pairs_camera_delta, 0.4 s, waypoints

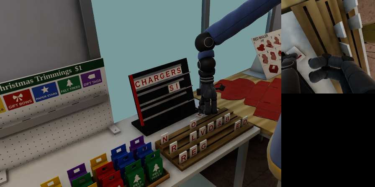R 326 119 1063, 11 96 26, 9 25 -96, 56, tips 0 -104 171, 15 -25 119, -15 -25 119. Camera 627, -9 -90 -43

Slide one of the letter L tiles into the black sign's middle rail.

position x=+1 y=+5 z=+2 rotation rx=+0.2 ry=+0.0 rz=+0.2 grip=-1 thumb thumb_x=+0 thumb_y=+0 thumb_z=+0 index index_x=+0 index_y=+0 index_z=+0 middle middle_x=+0 middle_y=+0 middle_z=+0
